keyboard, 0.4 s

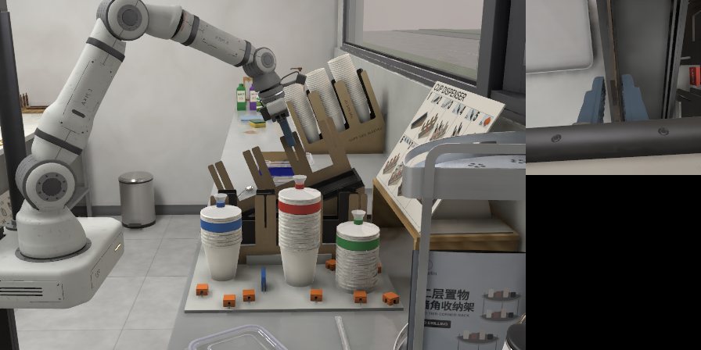R 72 323 1522, 37 93 -1, 0 -1 -100, 18. Camera 573, 0 26 96, 100 1 0

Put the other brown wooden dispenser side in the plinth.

> a10 r32 s39 j3
